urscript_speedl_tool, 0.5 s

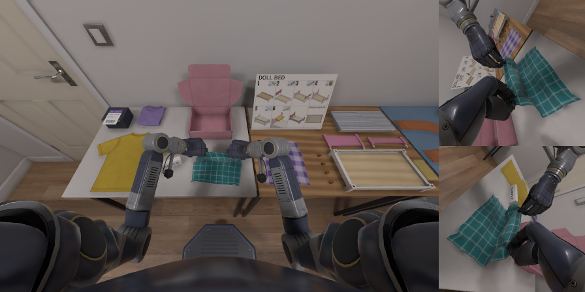R 78 603 347, 6 92 38, -99 0 15, 0, tips 12 50 120, 18 56 125, 3 58 125, -13 52 122, -28 53 109. L -97 603 359, -2 92 39, -100 0 -7, 0, tips 15 -50 119, 21 -61 126, 4 -55 124, -12 -52 122, -27 -54 109. Base. Head 0 56. Camera 1486, 0 83 56, 100 0 0

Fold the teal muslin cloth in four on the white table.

speedl(in_tool([0.059, 0.000, 0.001, -0.02, -0.34, 0.01]), a=5) # right
rq_move(255) # right
set_thumb([0.000, 0.000, 0.000]) # right
set_index([0.000, 0.000, 0.000]) # right
set_middle([0.000, 0.000, 0.000]) # right
set_ring([0.000, 0.000, 0.000]) # right
set_little([0.000, 0.000, 0.000]) # right
speedl(in_tool([0.052, 0.010, 0.004, 0.04, -0.33, 0.05]), a=5) # left
rq_move(255) # left
set_thumb([0.000, 0.000, 0.000]) # left
set_index([0.000, 0.000, 0.000]) # left
set_middle([0.000, 0.000, 0.000]) # left
set_ring([0.000, 0.000, 0.000]) # left
set_little([0.000, 0.000, 0.000]) # left
set_base([0.000, 0.000, 0.000])
set_head([0.00, 0.00])
